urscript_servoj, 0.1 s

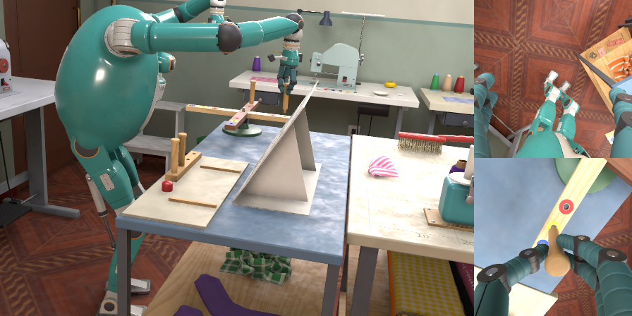R joints 103 43 -65 64 -89 97 117, 606 -134 997, 1 3 -100, -29 96 3, 7, tips 0 -12 144, 12 12 146, -12 13 146. L joints 66 90 -17 122 -69 112 2, 353 328 1076, 0 1 -100, 59 -81 -1, 126, tips 0 75 145, 12 -74 147, -12 -74 147. Torso joints 448. Base. Camera 280 -1950 1325, 9 95 -31, 100 -7 7
servoj([1.8046, 0.7478, -1.1408, 1.1109, -1.5587, 1.6983, 2.0376]) # right
rq_move(240) # right
set_thumb([0.000, -0.012, 0.144]) # right
set_index([0.012, 0.012, 0.146]) # right
set_middle([-0.012, 0.013, 0.146]) # right
servoj([1.1600, 1.5695, -0.3005, 2.1320, -1.2060, 1.9573, 0.0275]) # left
rq_move(0) # left
set_thumb([0.000, 0.075, 0.145]) # left
set_index([0.012, -0.074, 0.147]) # left
set_middle([-0.012, -0.074, 0.147]) # left
set_torso([0.448])
set_base([0.000, 0.000, 0.0000])

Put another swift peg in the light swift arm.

servoj([1.7950, 0.7347, -1.1448, 1.0928, -1.5600, 1.6895, 2.0285]) # right
rq_move(255) # right
set_thumb([0.000, -0.002, 0.140]) # right
set_index([0.012, 0.003, 0.142]) # right
set_middle([-0.012, 0.005, 0.143]) # right
